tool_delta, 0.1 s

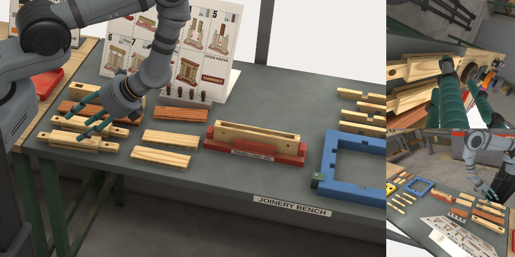R -279 1035 1243, -71 69 14, -51 -36 -78, 61. Base. Camera 1914, 2 64 77, 100 -3 0

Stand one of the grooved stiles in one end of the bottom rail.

R501500504500500500500
